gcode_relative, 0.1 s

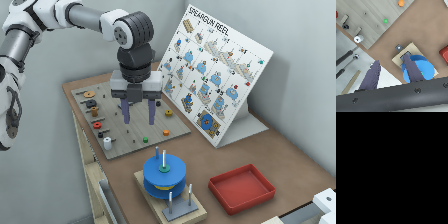R 550 -80 1011, 1 0 -100, 74 -68 0, 49. Base. Camera 191 -638 1503, 51 64 -58, 78 -62 0

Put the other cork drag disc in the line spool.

G91 G1 X3.3 Y25.1 Z-4.0 A-0.1 B0.0 C1.9 S48.8
